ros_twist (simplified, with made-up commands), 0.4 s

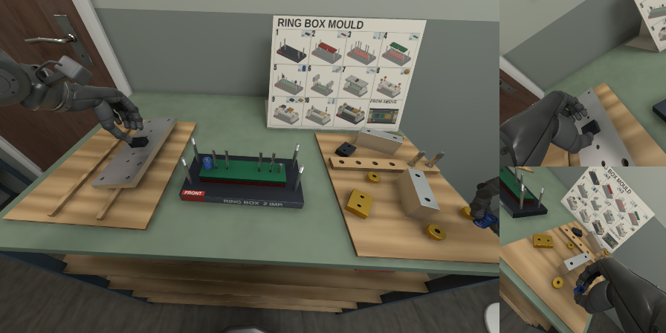R 331 -412 79, 0 0 -100, 99 11 0, 10, tips 16 35 124, 24 60 125, 6 60 125, -10 41 57, -22 41 52. L 605 244 75, 8 -18 -98, -99 13 -10, 32, tips 15 -23 124, 21 -70 125, 4 -70 125, -12 -71 122, -27 -73 109. Base. Head -4 30. Camera 226 -8 335, 68 -7 -73, -7 -100 2

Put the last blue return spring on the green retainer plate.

right_twist: {linear: {x: 0.100, y: 0.209, z: 0.048}, angular: {x: -0.01, y: 0.01, z: -0.17}}
right_gripper: {position: 0.000}
right_thumb: {thumb_x: -0.003, thumb_y: 0.003, thumb_z: 0.000}
right_index: {index_x: 0.000, index_y: 0.000, index_z: 0.000}
right_middle: {middle_x: 0.000, middle_y: 0.000, middle_z: 0.000}
right_ring: {ring_x: 0.000, ring_y: 0.005, ring_z: -0.002}
right_little: {little_x: -0.001, little_y: 0.003, little_z: -0.002}
left_twist: {linear: {x: 0.001, y: 0.001, z: -0.001}, angular: {x: 0.00, y: 0.00, z: 0.00}}
left_gripper: {position: 0.032}
left_thumb: {thumb_x: 0.000, thumb_y: 0.000, thumb_z: 0.000}
left_index: {index_x: 0.000, index_y: 0.000, index_z: 0.000}
left_middle: {middle_x: 0.000, middle_y: 0.000, middle_z: 0.000}
left_ring: {ring_x: 0.000, ring_y: 0.000, ring_z: 0.000}
left_little: {little_x: 0.000, little_y: 0.000, little_z: 0.000}
cmd_vel: {linear: {x: 0.000, y: 0.000}, angular: {z: 0.000}}
head: {pan: 0.00, tilt: 0.00}
